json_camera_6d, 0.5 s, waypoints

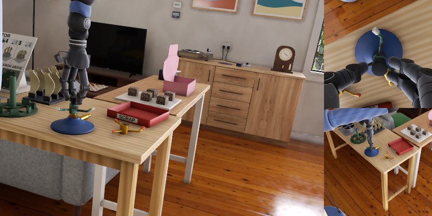R -316 -42 1184, -12 96 27, -70 -27 66, 37, tips 0 -30 177, 15 29 178, -15 29 178. Base. Camera 431, 12 -96 -26
{"arm": {"position": [-0.316, -0.042, 1.184], "rotation": [-0.708, 0.104, -0.699, -0.696, -0.273, 0.665], "gripper": 0.037, "thumb": [0.000, -0.030, 0.177], "index": [0.015, 0.029, 0.178], "middle": [-0.015, 0.029, 0.178]}, "base": [0.000, 0.000, 0.000]}

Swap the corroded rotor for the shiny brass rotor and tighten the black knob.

{"arm": {"position": [-0.318, -0.042, 1.183], "rotation": [-0.985, -0.153, 0.080, 0.117, -0.251, 0.961], "gripper": 0.025, "thumb": [0.000, -0.024, 0.177], "index": [0.015, 0.023, 0.178], "middle": [-0.015, 0.023, 0.178]}, "base": [0.000, 0.000, 0.000]}
